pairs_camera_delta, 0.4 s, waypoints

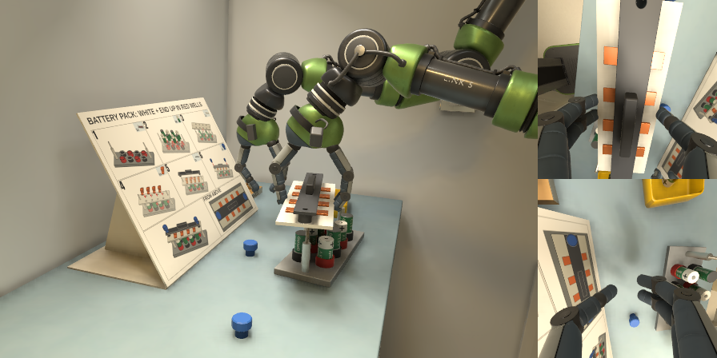R -9 11 937, 13 97 20, 95 -6 -31, 26, tips 0 -22 145, 12 21 147, -12 21 147. L 69 31 726, -3 97 26, -99 -7 14, 74, tips 0 46 145, 12 -45 146, -12 -45 147. Base. Camera 348, 4 -97 -25

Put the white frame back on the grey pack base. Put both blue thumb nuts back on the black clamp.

R: position x=-1 y=+9 z=+5 rotation rx=+0.2 ry=-0.9 rz=-0.1 grip=+1 thumb thumb_x=+0 thumb_y=+0 thumb_z=+0 index index_x=+0 index_y=-1 index_z=+0 middle middle_x=+0 middle_y=+0 middle_z=+0 | L: position x=+40 y=-9 z=+77 rotation rx=-0.2 ry=+13.4 rz=+3.4 grip=-15 thumb thumb_x=+0 thumb_y=-23 thumb_z=-3 index index_x=+0 index_y=+19 index_z=-3 middle middle_x=+0 middle_y=+18 middle_z=-3 | base forward=+0 left=+0 turn_left=+0.0
